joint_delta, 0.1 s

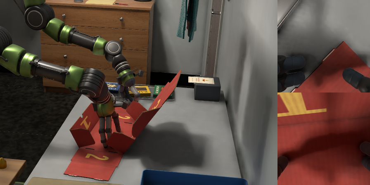R joints 0 5 73 41 -67 77, 534 -157 799, 24 -4 -97, -9 -100 2, 105, tips 0 -61 145, 12 60 147, -12 63 145. L joints -3 4 71 47 -42 100, 558 141 794, 25 -2 -97, 58 -79 17, 47, tips 0 33 129, 12 -31 131, -12 -31 131. Torso joints 753. Camera 769 -1384 1486, -11 92 -38, 99 14 3

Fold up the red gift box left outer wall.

R500506467505521484498t500500501i500500500m500497502 L498506481509509488501t500500501i500500500m500499500 T499
